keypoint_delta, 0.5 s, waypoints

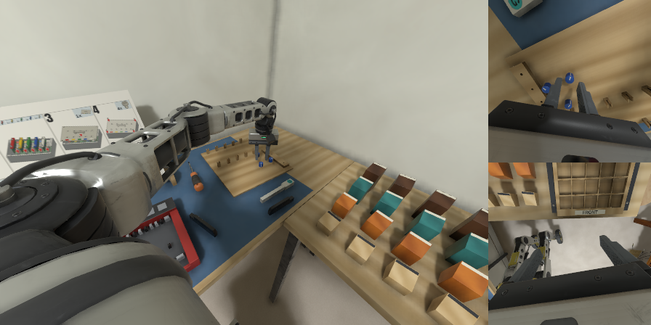R 475 209 -155, 0 100 0, 77 0 -64, 110. L 74 399 564, 0 100 0, -100 0 5, 30. Base. Head 40 37. Camera 456, 0 61 80, 100 0 0

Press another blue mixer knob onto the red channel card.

L500529500
